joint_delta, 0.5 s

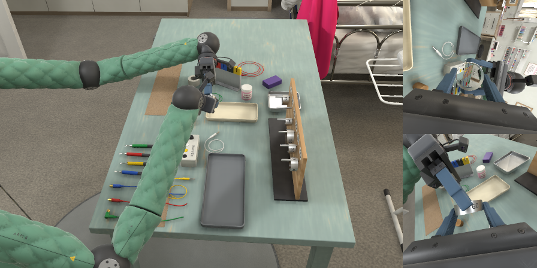R joints 58 23 -51 94 -117 61 7, 892 75 138, 43 67 -60, 78 -62 -14, 59. L joints 58 24 -38 70 -70 91 20, 902 90 145, -23 -87 -43, -17 -40 90, 59. Torso joints 543. Base. Camera 638 -993 978, 16 73 -67, 97 -24 -4

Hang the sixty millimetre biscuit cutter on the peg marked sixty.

R500500500500500500500491 L500500500500500500499522 B500500500
